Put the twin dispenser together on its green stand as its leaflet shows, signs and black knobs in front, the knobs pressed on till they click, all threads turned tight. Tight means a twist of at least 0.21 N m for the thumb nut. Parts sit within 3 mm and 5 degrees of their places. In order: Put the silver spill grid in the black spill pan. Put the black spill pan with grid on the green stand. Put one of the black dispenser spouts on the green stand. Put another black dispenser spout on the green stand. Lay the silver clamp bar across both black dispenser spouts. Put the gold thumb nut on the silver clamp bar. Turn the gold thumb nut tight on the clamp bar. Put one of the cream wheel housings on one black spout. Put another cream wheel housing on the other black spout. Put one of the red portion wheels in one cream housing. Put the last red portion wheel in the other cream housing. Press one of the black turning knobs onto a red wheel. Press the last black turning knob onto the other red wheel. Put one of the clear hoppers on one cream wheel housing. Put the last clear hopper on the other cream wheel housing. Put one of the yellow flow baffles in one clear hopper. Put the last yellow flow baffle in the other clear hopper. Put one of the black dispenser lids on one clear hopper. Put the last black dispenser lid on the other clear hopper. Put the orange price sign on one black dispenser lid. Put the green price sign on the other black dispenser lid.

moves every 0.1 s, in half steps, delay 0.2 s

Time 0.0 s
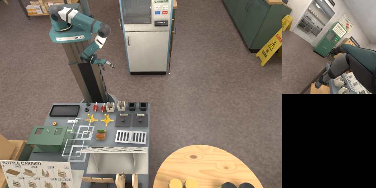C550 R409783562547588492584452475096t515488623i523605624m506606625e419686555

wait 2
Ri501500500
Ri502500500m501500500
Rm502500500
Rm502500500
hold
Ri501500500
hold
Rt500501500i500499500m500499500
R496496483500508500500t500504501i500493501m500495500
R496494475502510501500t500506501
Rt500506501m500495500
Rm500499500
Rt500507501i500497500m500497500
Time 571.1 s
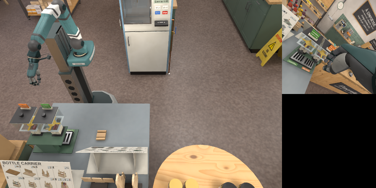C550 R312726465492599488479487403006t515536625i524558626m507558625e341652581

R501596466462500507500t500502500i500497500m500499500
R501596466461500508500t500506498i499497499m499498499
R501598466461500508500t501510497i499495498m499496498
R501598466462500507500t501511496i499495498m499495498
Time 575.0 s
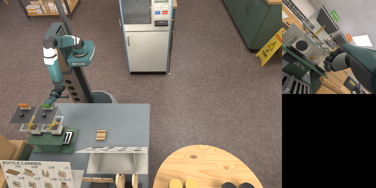C550 R311782441481562424486421440000t515543624i524552625m506552625e328688526

R514452584t500473499i500524499m499521499
R512450583500502500500i498515498m499514498
R512454577
R509470550m500504500
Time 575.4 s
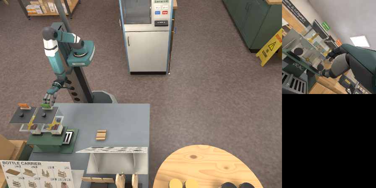C550 R314772461480562424485421440051t515514625i525580626m507579626e329677535

R504488520
hold
hold
hold
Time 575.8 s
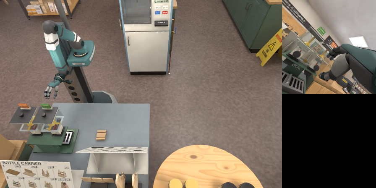C550 R315766469479562424485421440060t515510624i524584625m506584625e331669543

hold
hold
hold
hold
hold
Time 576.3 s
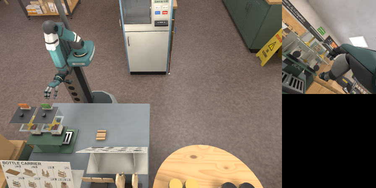C550 R315766469479562424485421440060t515509624i524584625m506584625e331669543

hold
hold
R497500500
hold
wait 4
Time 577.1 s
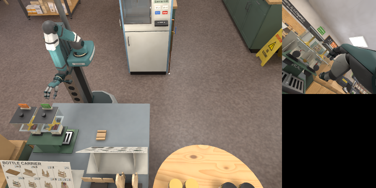C550 R315766469479562424485421440060t515509624i524584625m506584625e331669543

hold
hold
hold
hold
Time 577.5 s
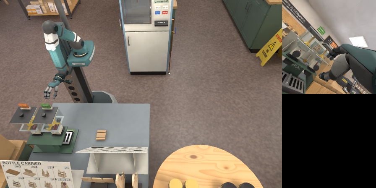C550 R315766469479562424485421440060t515509624i524584625m506584625e331669543

hold
hold
hold
hold
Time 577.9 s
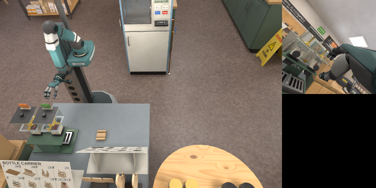C550 R315766469479562424485421440060t515509624i524584625m506584625e331669543

done
